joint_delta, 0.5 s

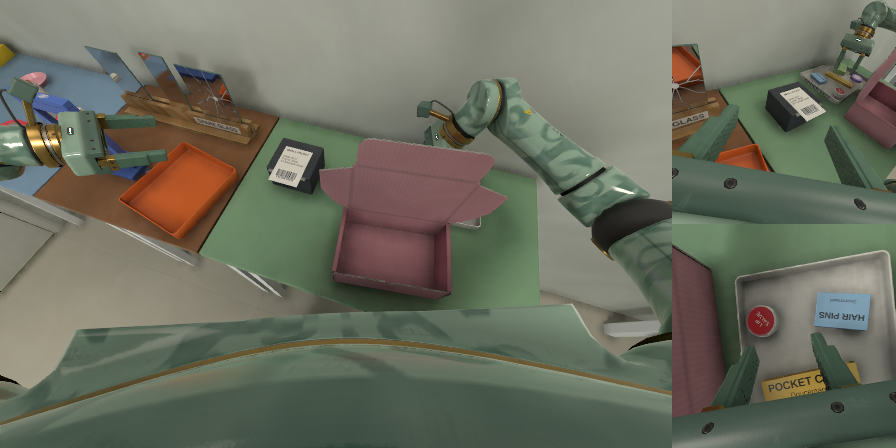R joints 49 41 -46 87 -131 98 -79, 505 -207 85, -3 45 -89, 98 -16 -11, 55. L joints 28 72 -31 93 -53 60 -100, 502 329 226, 42 -84 -35, -89 -45 0, 90. Torso joints 322. Base. Camera 134 -3 576, 43 -2 -90, -5 -100 0

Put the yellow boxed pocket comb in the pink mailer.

R446518545577419464756500 L500499500499500500500500 B500500500
